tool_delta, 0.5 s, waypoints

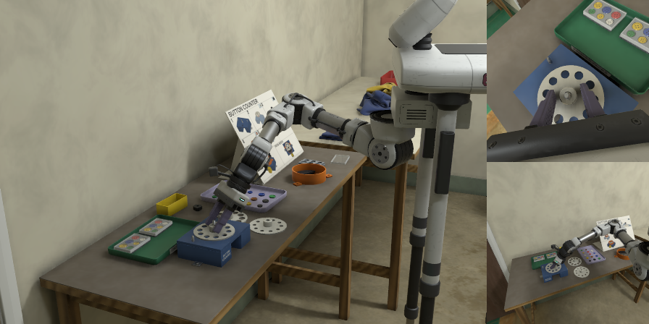R -102 706 1510, -54 80 -27, -46 -1 89, 43. Base. Camera 781, -1 32 95, 100 3 0

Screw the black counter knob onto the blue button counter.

R518515472503497496505 B500500500
